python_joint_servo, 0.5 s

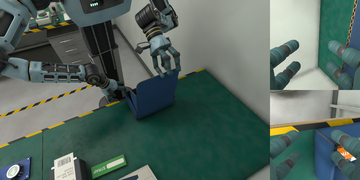R joints 56 54 -107 119 48 -40 -4, 310 -100 74, 7 41 -91, 14 90 41, 44, tips 19 -30 131, 19 30 131, -19 33 131, -19 -30 131. L joints 26 23 -51 127 -6 -84 48, 501 44 316, 82 -13 -56, -55 9 -83, 40, tips 19 26 130, 19 -30 131, -19 -31 131, -19 26 130. Torso joints 845. Base. Camera 724 -239 659, -53 31 -79, 56 83 -5
right.servo_j([0.981, 0.947, -1.869, 2.071, 0.845, -0.694, -0.064])
right.gripper.move(0.044)
right.move_thumb(0.019, -0.030, 0.131)
right.move_index(0.019, 0.030, 0.131)
right.move_middle(-0.019, 0.033, 0.131)
right.move_ring(-0.019, -0.030, 0.131)
left.servo_j([0.446, 0.398, -0.882, 2.210, -0.099, -1.475, 0.840])
left.gripper.move(0.040)
left.move_thumb(0.019, 0.026, 0.130)
left.move_index(0.019, -0.030, 0.131)
left.move_middle(-0.019, -0.031, 0.131)
left.move_ring(-0.019, 0.026, 0.130)
torso.move(0.845)
base.move(0.000, 0.000, 0.000)

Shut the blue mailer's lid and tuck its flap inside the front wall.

right.servo_j([0.985, 0.936, -1.871, 2.057, 0.863, -0.700, -0.072])
right.move_index(0.019, 0.031, 0.131)
right.move_middle(-0.019, 0.029, 0.131)
right.move_ring(-0.019, -0.031, 0.131)
left.servo_j([0.144, 0.623, -1.121, 2.259, -0.951, -1.116, 1.335])
left.gripper.move(0.048)
left.move_thumb(0.019, 0.035, 0.132)
left.move_index(0.019, -0.031, 0.131)
left.move_ring(-0.019, 0.035, 0.132)
torso.move(0.843)
